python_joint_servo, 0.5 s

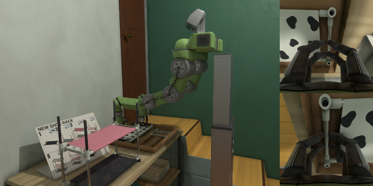R joints 11 25 29 30 147 100 49, 605 -303 811, 1 -3 -100, 0 100 -3, 11, tips 19 -13 147, 18 14 145, -18 14 146, -18 -13 147. L joints -11 24 34 33 34 -111 -44, 606 104 850, 0 3 -100, 1 100 3, 0, tips 18 10 144, 18 -6 143, -18 -8 143, -18 7 143. Torso joints 765. Base. Camera -239 1360 1373, 46 -88 -14, -89 -46 -3
right.servo_j([0.184, 0.442, 0.510, 0.519, 2.570, 1.753, 0.853])
right.gripper.move(0.011)
right.move_thumb(0.019, -0.013, 0.147)
right.move_index(0.018, 0.014, 0.145)
right.move_middle(-0.018, 0.014, 0.146)
right.move_ring(-0.018, -0.013, 0.147)
left.servo_j([-0.193, 0.412, 0.588, 0.580, 0.592, -1.931, -0.763])
left.gripper.move(0.000)
left.move_thumb(0.018, 0.010, 0.144)
left.move_index(0.018, -0.006, 0.143)
left.move_middle(-0.018, -0.008, 0.143)
left.move_ring(-0.018, 0.007, 0.143)
torso.move(0.765)
base.move(0.000, 0.000, 0.000)

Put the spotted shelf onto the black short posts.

right.servo_j([0.182, 0.451, 0.497, 0.509, 2.568, 1.746, 0.858])
right.gripper.move(0.014)
right.move_index(0.018, 0.017, 0.146)
right.move_middle(-0.018, 0.016, 0.147)
right.move_ring(-0.018, -0.015, 0.147)
left.servo_j([-0.173, 0.407, 0.590, 0.585, 0.589, -1.933, -0.781])
left.gripper.move(0.018)
left.move_thumb(0.018, 0.017, 0.147)
left.move_index(0.018, -0.017, 0.147)
left.move_middle(-0.018, -0.017, 0.147)
left.move_ring(-0.018, 0.017, 0.147)
